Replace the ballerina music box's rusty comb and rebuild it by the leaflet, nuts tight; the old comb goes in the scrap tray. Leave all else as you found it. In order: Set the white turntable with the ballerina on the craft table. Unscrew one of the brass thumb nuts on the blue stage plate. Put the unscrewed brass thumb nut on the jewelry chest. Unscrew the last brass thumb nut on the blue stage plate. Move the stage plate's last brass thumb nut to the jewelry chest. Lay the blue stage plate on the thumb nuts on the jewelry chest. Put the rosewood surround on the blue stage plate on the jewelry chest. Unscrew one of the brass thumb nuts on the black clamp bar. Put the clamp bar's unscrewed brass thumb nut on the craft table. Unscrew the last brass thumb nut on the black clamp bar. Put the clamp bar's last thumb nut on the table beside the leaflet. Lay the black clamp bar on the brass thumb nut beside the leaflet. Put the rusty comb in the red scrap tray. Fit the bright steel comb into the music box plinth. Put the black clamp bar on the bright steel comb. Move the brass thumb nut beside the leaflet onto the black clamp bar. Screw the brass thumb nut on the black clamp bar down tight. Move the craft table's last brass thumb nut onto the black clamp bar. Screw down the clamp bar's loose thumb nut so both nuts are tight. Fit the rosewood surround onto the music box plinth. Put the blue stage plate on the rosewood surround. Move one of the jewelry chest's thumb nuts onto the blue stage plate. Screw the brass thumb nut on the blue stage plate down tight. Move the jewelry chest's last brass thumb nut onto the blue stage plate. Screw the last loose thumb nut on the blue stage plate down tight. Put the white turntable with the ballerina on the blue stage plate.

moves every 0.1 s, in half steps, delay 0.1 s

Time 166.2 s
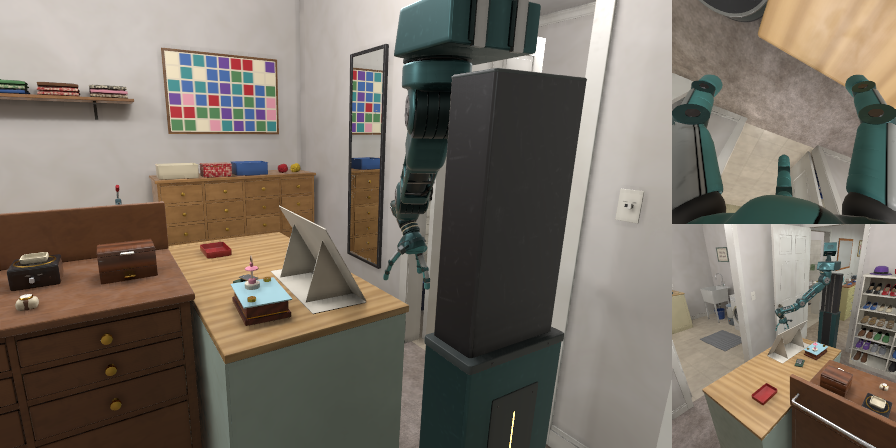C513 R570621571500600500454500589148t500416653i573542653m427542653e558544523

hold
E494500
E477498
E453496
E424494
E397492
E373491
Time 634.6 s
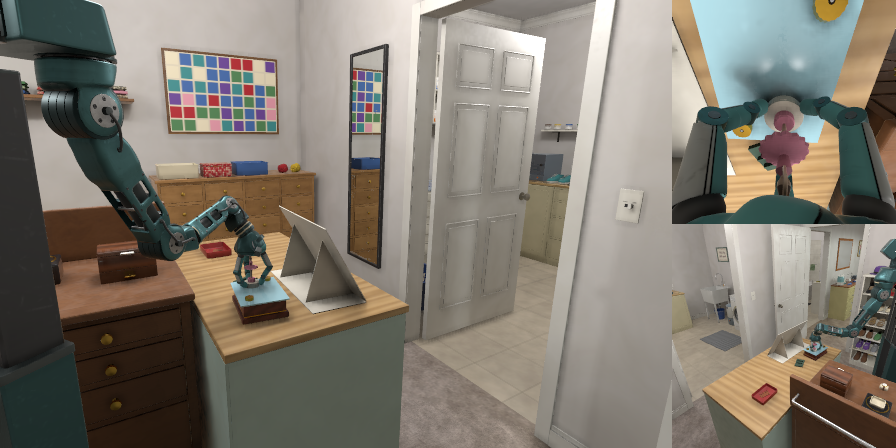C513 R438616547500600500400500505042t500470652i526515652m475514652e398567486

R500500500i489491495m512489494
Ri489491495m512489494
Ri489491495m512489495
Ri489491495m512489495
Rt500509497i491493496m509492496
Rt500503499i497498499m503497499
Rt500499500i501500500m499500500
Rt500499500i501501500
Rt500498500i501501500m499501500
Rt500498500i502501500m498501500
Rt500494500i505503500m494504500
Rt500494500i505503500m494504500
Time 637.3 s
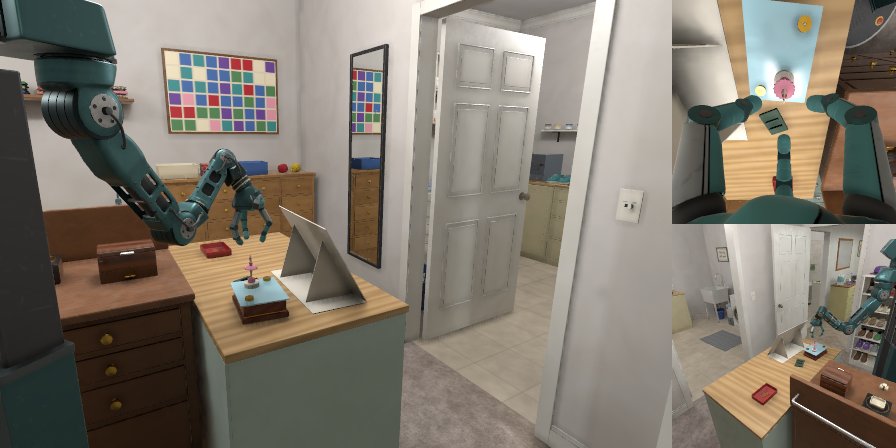C513 R438579547501600501400501503060t500462652i534519652m467519653e402560497

R500480500
R500494500
hold
hold
hold
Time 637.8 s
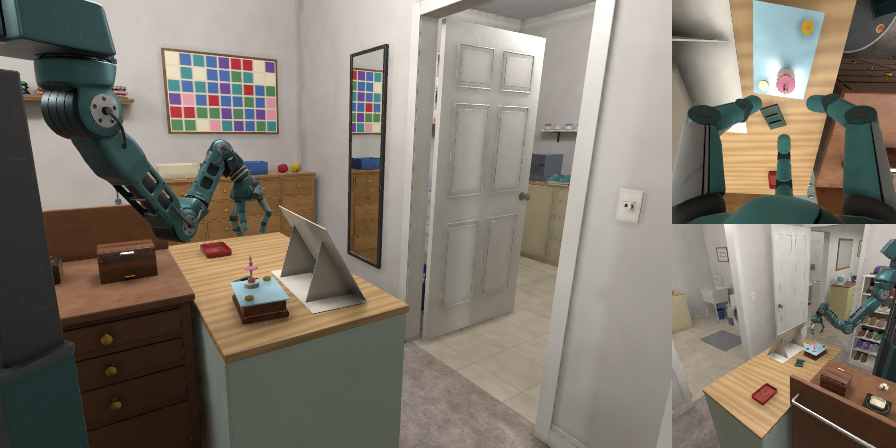C513 R438574547502600501400503498060t500462652i534519652m467519653e402559498

hold
hold
hold
hold
hold
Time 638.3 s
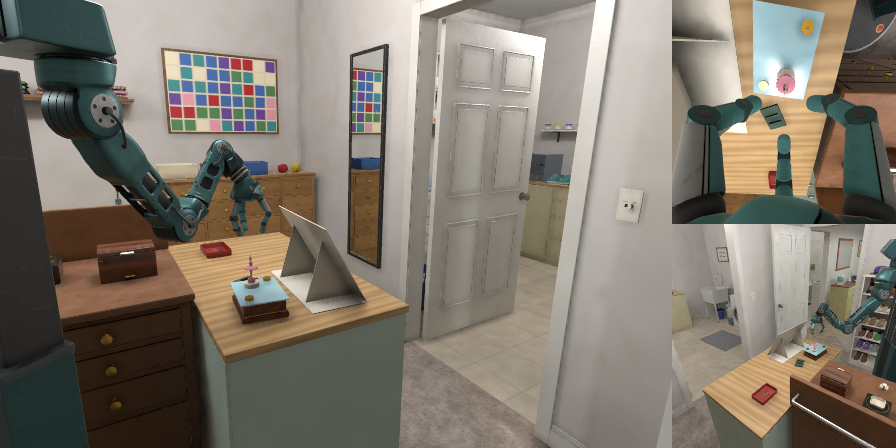C513 R438574547502600501400502498060t500462652i534519652m467519653e402559498

done
